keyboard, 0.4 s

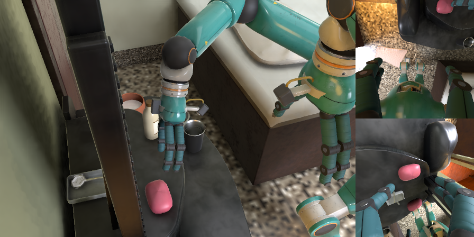R -31 560 453, -13 89 -44, 27 -40 -88, 84, tips 0 -51 146, 12 50 147, -12 50 146. L 204 379 338, 0 100 0, -31 0 95, 126, tips 0 75 145, 12 -74 147, -12 -74 147. Camera 1370, -1 70 72, 100 1 0

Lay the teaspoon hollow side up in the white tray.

esc
